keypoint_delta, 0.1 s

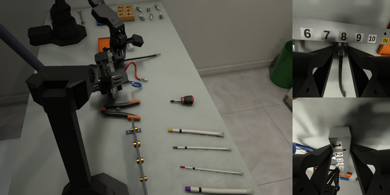R -135 650 598, 8 90 43, -97 18 -19, 30. L -137 645 771, -11 99 13, -24 -15 96, 23. Camera 672, 0 76 65, 100 0 0

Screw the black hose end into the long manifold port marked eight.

R500500500496501499505499501 L504503483493488528492498540
